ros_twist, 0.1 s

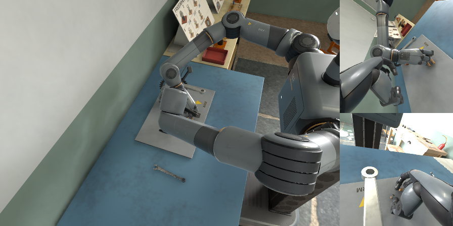R 476 -52 867, -13 -18 -97, -63 77 -6, 9, tips 18 28 108, 26 64 109, 6 44 75, -13 40 67. L 561 61 1011, 33 -3 -94, -9 99 -7, 17, tips 17 -23 107, 26 -70 109, 6 -44 75, -13 -40 66. Camera 403 590 1682, 16 -59 -79, -97 -23 -3

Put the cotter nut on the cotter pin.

right_twist: {linear: {x: -0.005, y: -0.002, z: -0.026}, angular: {x: 0.00, y: 0.00, z: 0.00}}
right_gripper: {position: 0.009}
right_thumb: {thumb_x: 0.000, thumb_y: 0.000, thumb_z: 0.000}
right_index: {index_x: 0.000, index_y: 0.000, index_z: 0.000}
right_middle: {middle_x: 0.000, middle_y: 0.000, middle_z: 0.000}
right_ring: {ring_x: 0.000, ring_y: 0.000, ring_z: 0.000}
left_twist: {linear: {x: 0.000, y: 0.000, z: 0.000}, angular: {x: 0.00, y: 0.00, z: 0.00}}
left_gripper: {position: 0.018}
left_thumb: {thumb_x: 0.000, thumb_y: 0.000, thumb_z: 0.000}
left_index: {index_x: 0.000, index_y: 0.000, index_z: 0.000}
left_middle: {middle_x: 0.000, middle_y: 0.000, middle_z: 0.000}
left_ring: {ring_x: 0.000, ring_y: 0.000, ring_z: 0.000}
